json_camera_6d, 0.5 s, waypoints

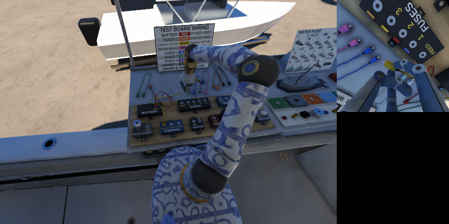R 117 -138 792, 2 57 82, -93 31 -20, 19, tips 0 27 100, 12 3 144, -12 2 144. Base. Head -8 55. Camera 648, 0 -58 -82
{"arm": {"position": [0.117, -0.138, 0.792], "rotation": [0.368, 0.762, -0.533, -0.930, 0.312, -0.195], "gripper": 0.019, "thumb": [0.000, 0.027, 0.100], "index": [0.012, 0.003, 0.144], "middle": [-0.012, 0.002, 0.144]}, "base": [0.000, 0.000, 0.000], "head": [-0.141, 0.958]}

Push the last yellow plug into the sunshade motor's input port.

{"arm": {"position": [0.087, -0.153, 0.663], "rotation": [0.363, 0.764, -0.534, -0.875, 0.083, -0.477], "gripper": 0.015, "thumb": [0.000, 0.027, 0.100], "index": [-0.010, 0.001, 0.132], "middle": [0.010, 0.001, 0.132]}, "base": [0.000, 0.000, 0.000], "head": [-0.141, 0.955]}
